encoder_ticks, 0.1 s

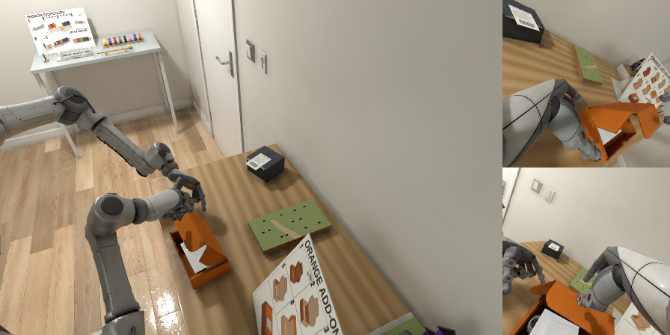R joints 37 20 -65 122 -15 -91 73, 557 40 208, 39 13 -91, 91 10 40, 14, tips 15 30 134, 17 73 135, 7 47 80, -11 43 71. L joints 51 61 -94 89 9 24 141, 588 164 95, -34 -87 -37, -92 22 33, 65, tips 10 5 134, 16 -105 135, 7 -48 81, -11 -43 71. Torso joints 851. Base. Camera 497 -608 908, 30 69 -66, 90 -43 -4
2472,2274,1305,3436,1882,1008,2876,14,15,30,134,17,73,135,7,47,80,-11,43,71,2624,2741,980,3056,2155,2322,3648,65,10,5,134,16,-105,135,7,-48,81,-11,-43,71,851,0,0,2048

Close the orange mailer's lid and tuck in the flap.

2402,2364,1373,3501,1925,1102,2920,9,16,33,134,17,70,135,7,47,80,-11,43,71,2575,2790,1046,3146,2161,2245,3629,60,10,2,134,16,-100,135,7,-48,80,-11,-43,70,851,0,0,2048
